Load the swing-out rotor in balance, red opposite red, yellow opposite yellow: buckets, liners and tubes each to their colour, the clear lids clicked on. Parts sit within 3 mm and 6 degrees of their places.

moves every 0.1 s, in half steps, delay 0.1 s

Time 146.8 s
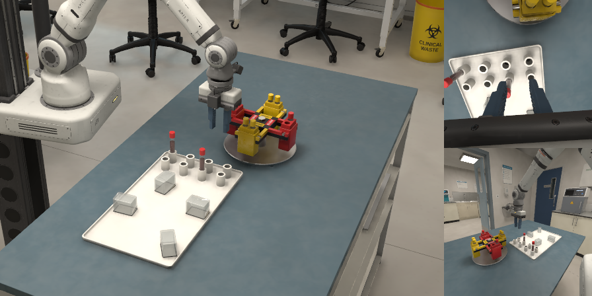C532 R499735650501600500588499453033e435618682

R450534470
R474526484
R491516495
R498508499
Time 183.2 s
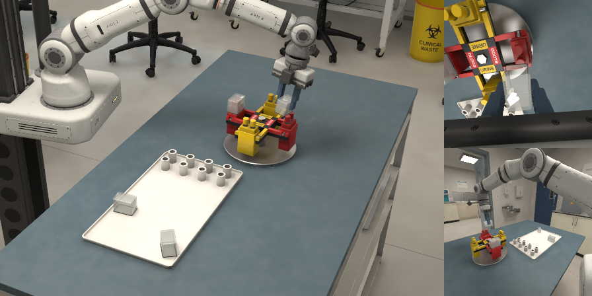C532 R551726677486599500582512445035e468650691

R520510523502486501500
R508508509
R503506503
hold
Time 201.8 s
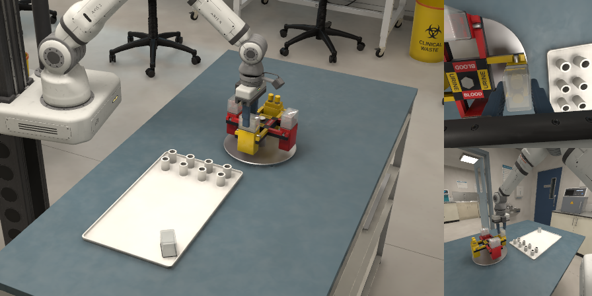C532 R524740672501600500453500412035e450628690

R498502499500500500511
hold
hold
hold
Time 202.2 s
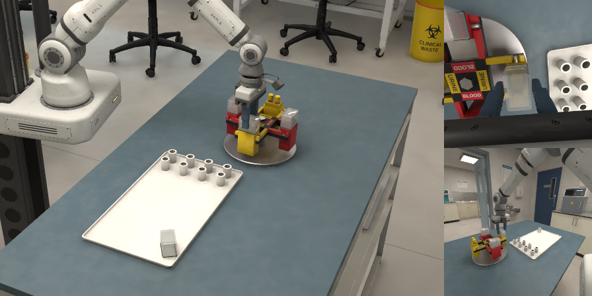C532 R524740672501600500453500412041e450628690

hold
hold
R500486500
R500466500
R500438500
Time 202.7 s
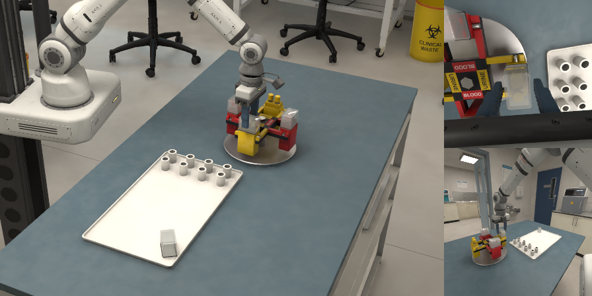C532 R524739672501600500453500412046e450628690

R498424496500500500506
R487436474500506500500
R471464446502514501500
R460492419502520501500
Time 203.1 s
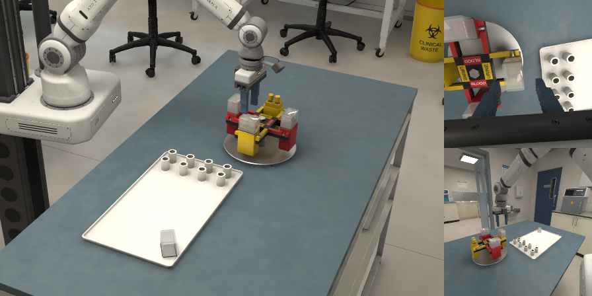C532 R522726669501600500450500413052e444623690

R454508407500522500500
R451514402500524500500
R451516402500524500500
R451522402499524502500
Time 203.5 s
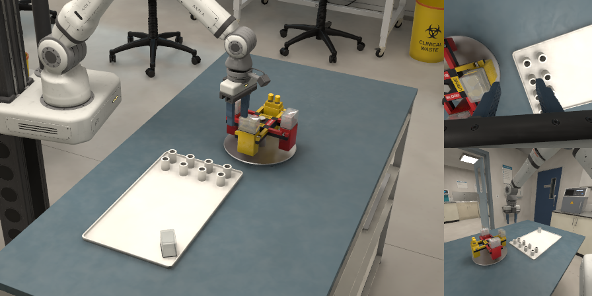C532 R514727652501600500439501421052e440621682

R452524403499524502500
R452526403500524500500
R452526403500524500500
R452526403499524502500
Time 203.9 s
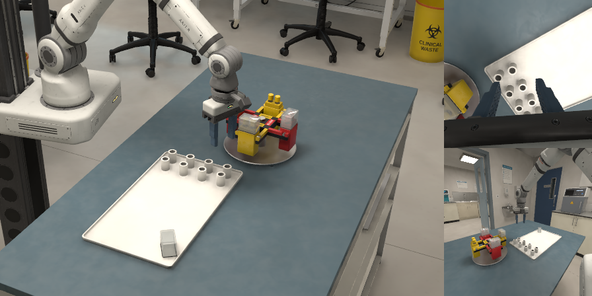C532 R504731632500600501426501433052e437623672

R452528403499522502500
R451530404498522499500
R452530403498524499500
R453530406500524500500
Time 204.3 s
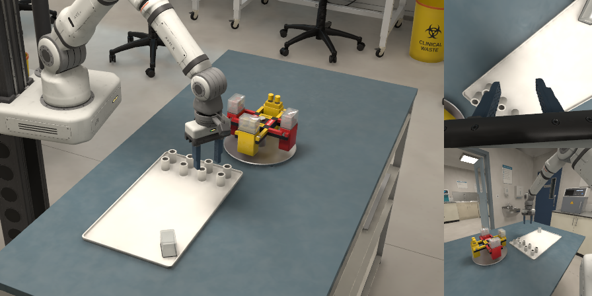C532 R493738609501600500415501448052e435628661

R454532407499524502500
R453534406499524502500
R453536406500522500500
R454538407500522500500
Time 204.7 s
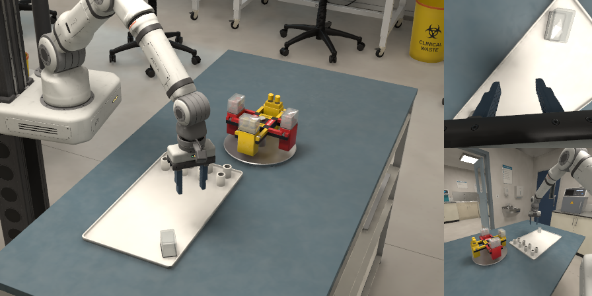C532 R483745589500600501407500464052e433635649

R456538408498522499500
R458538418497520500500
R464536430500518500500
R476530453500512500500
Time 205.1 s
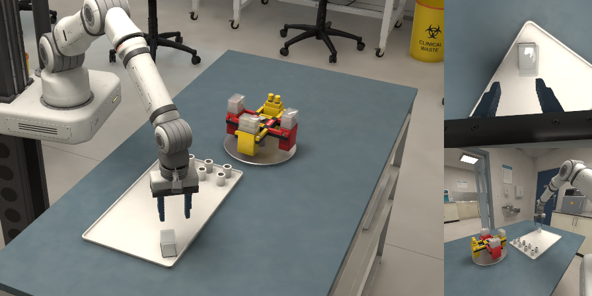C532 R474753571500600500402500478052e430644637

R488520473
R495510491497502500500
R498504496
hold
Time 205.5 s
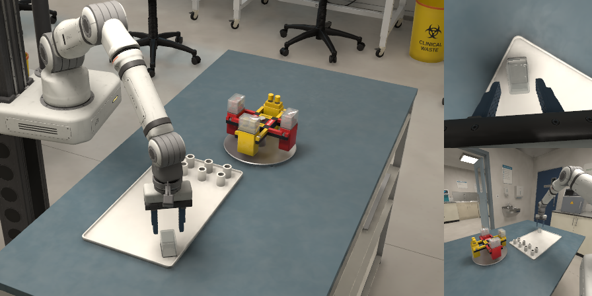C532 R472757566500600500402500482052e429650633

R500500500
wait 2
R500508500
R500520500
R500536500
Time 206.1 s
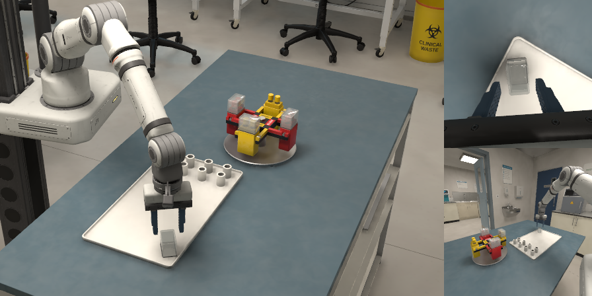C532 R472757566500600500402500482052e430650632

R500544500
R500538500
R500524500
R500512500
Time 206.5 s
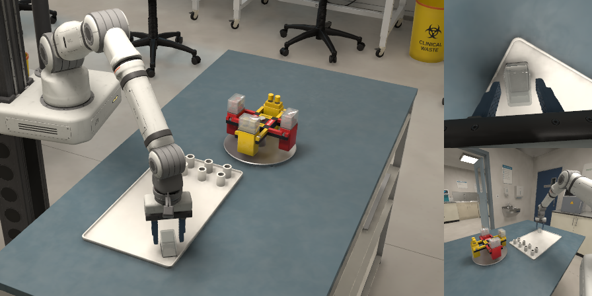C532 R472765565500600500402500482052e431654630

hold
hold
R498498499501500498460
R498498499501500498460
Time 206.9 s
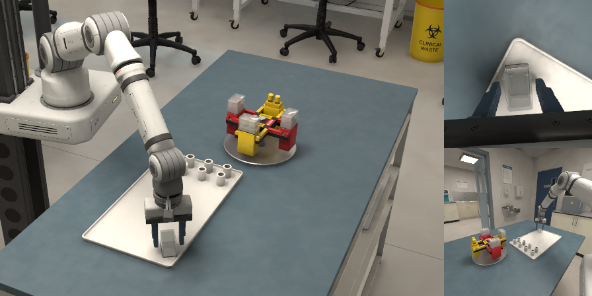C532 R472767565500600500402500482052e431655630

R500500500500500500460
R502500501500500500460
hold
hold
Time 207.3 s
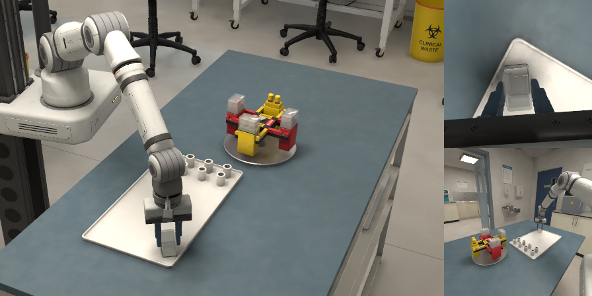C532 R472767565501600500402501482035e431656630

hold
hold
R499484502
R502464504
R511440522500496503500
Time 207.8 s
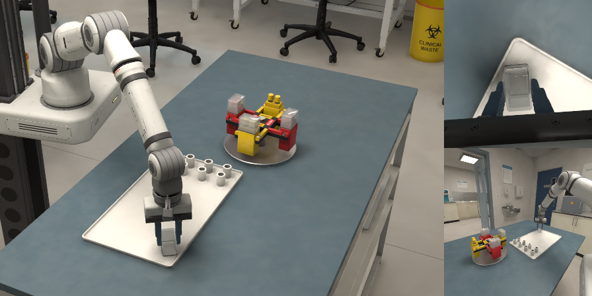C532 R472765565501600500402501482035e431655630

R522428546500490503500
R535428569500488503500
R541438584502486501500
R543448591503484503500
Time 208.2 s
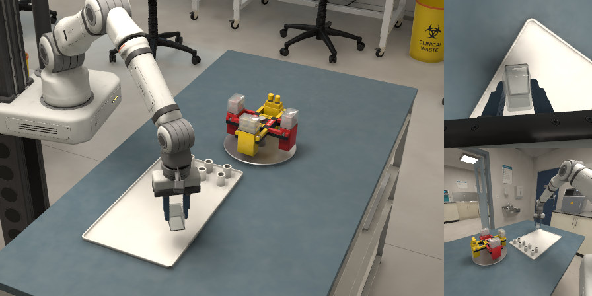C532 R477751576499600500403499476035e431645638

R544454592502484504500
R547460594502484504500
R549464596500484503500
R549466596502482501500
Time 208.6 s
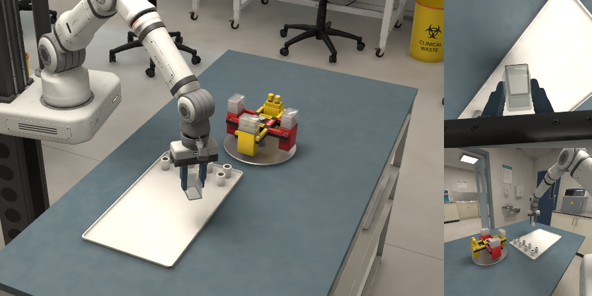C532 R487742595497600501407497465035e434635650

R548468597502482501500
R548470597502484504500
R548474597502484504500
R549476598500482503500
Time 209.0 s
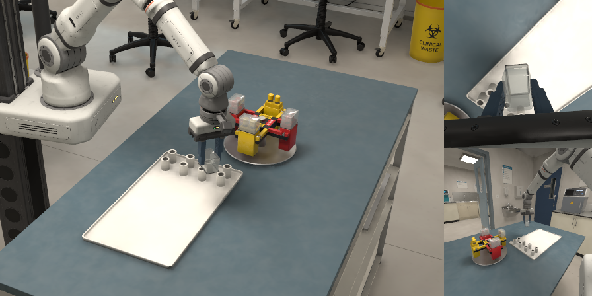C532 R497735616495600500412495453035e437628662

R549476598500482503500
R549476598500482503500
R550478597500482503500
R549480598500484503500
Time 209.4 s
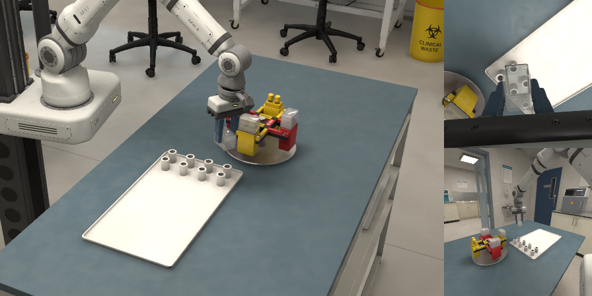C532 R506731634493600500418494444035e441625673

R549480598500484503500
R549482598502482501500
R549484598500482503500
R549486598500482503500
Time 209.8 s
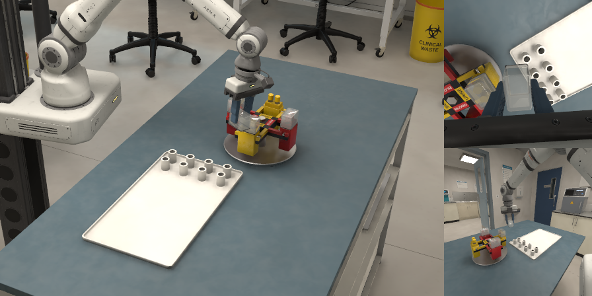C532 R517727657491600498427492433035e445625683

R551488600500482503500
R551488600500484503500
R551490600499484502500
R550494601499482502500
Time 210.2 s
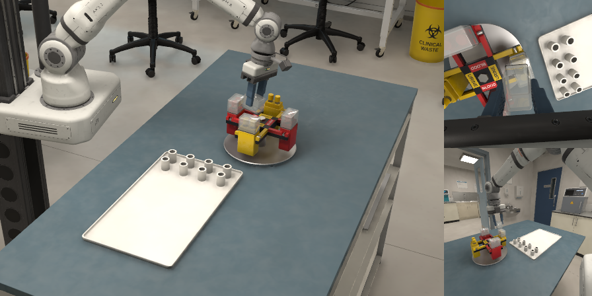C532 R528724677489599496436490424035e450628693

R548496600500482503500
R549498598500482503500
R550502597500482503500
R545510588499484502500
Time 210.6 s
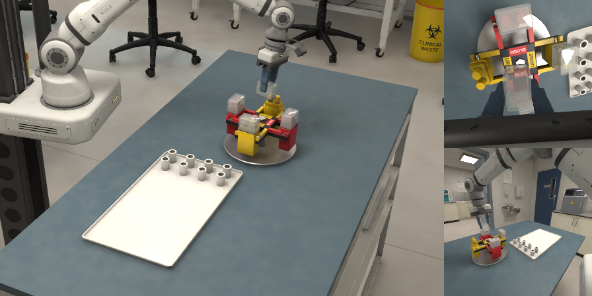C532 R538723698487599494446488416035e457633703

R538516574499488502500
R524518550500492500500
R513516526
R504512508500498500500
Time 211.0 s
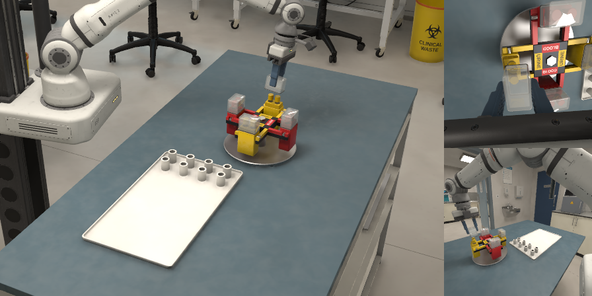C532 R545726711487599492453487413035e464642710

R502506501
hold
hold
hold
hold
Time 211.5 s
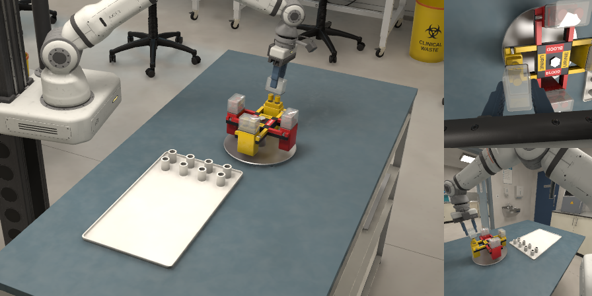C532 R545728712487599492454487412035e465643711

R500516500
R503530500
R504538501
R504532501
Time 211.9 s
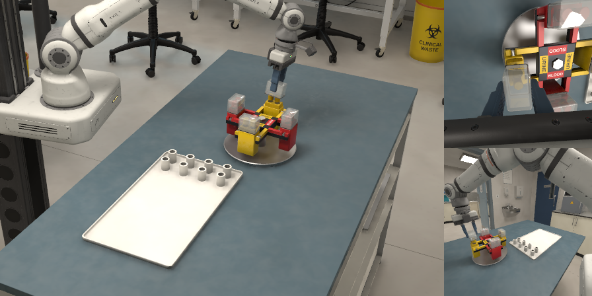C532 R546732712486599492454487412035e466644711

R502522501
R500512500
R496506499
R491504498
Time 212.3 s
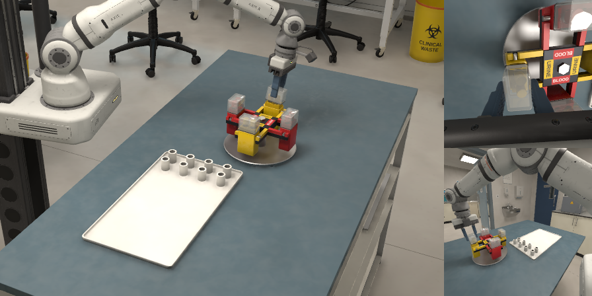C532 R546736712487599492454487412035e467647711

R491502498501500498500
R493504499503500497500
R493506499504500495500
R496508499506500492500
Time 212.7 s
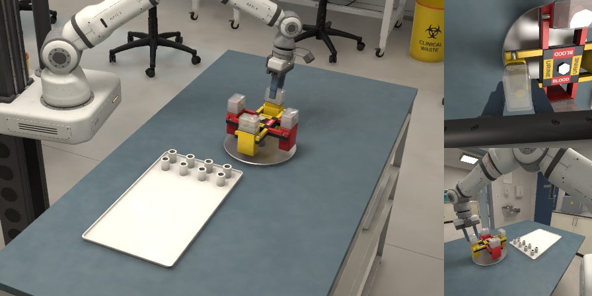C532 R545737712489599493454489412035e466645711

R497506500509500489500
R498504499510500485500
R500502500507500488500
R500500500505500491500
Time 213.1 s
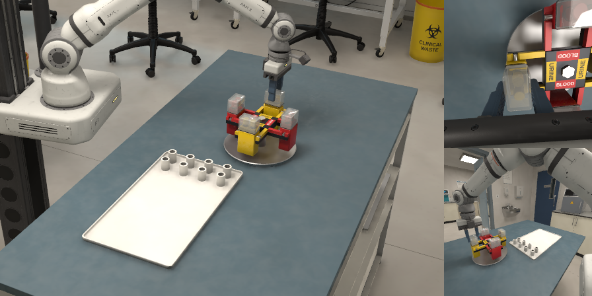C532 R545739712497600498453497412035e463640709

R500500500
hold
hold
hold
R500504500
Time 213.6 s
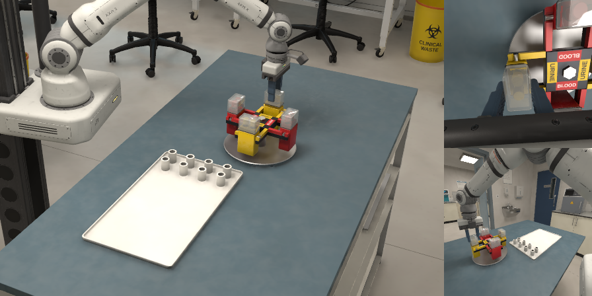C532 R545739712501600500453500412035e462639709

R500508500
R500514500
R500518500
R500520500
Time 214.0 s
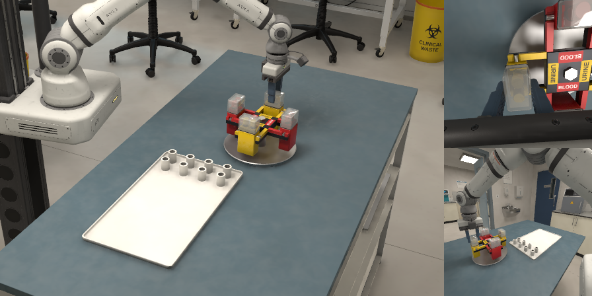C532 R545740712501600500453500412035e462639709

R500526500
R500528500
hold
R500522500
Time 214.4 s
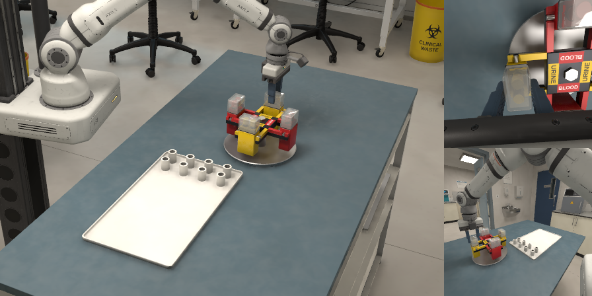C532 R545740712501600500453501412035e463640709

R500514500
R500504500
R500494500500500500500
R500490500
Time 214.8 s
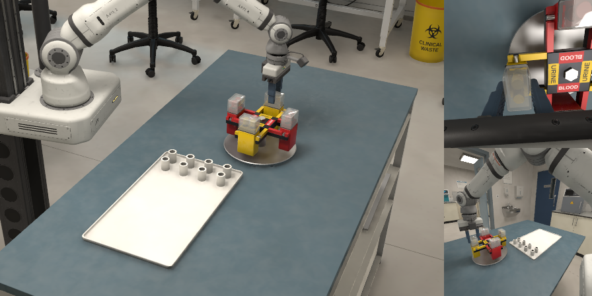C532 R545740712500600500453500412035e462640709

R500488500
hold
hold
hold
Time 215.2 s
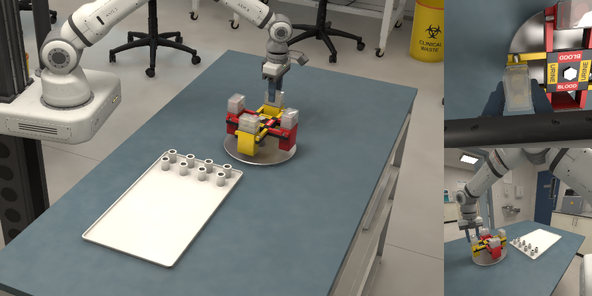C532 R545739712501600500453500412035e462639709

R500502500
R500506500
R500506500
R500502500500500500511
hold
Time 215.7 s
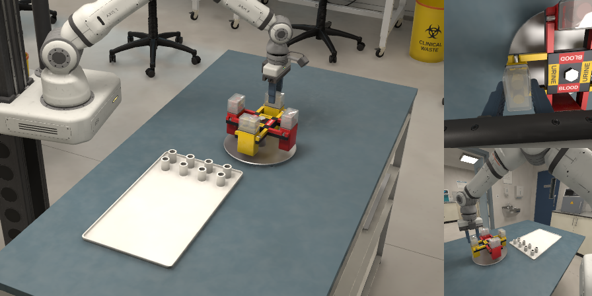C532 R545740712500600500453500412035e462640709

hold
hold
hold
hold
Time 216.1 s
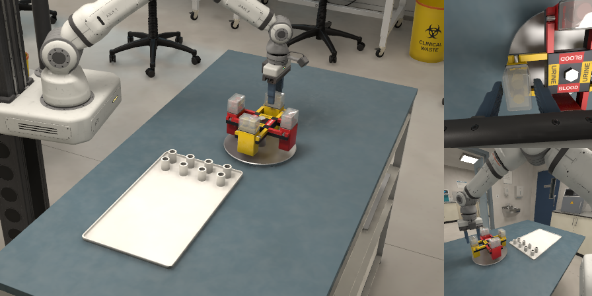C532 R545740712500600500453500412046e462640709

R500486500
R498466499500500500540
R496438499500500500540
R490416497500500500540
R472408487500500500540
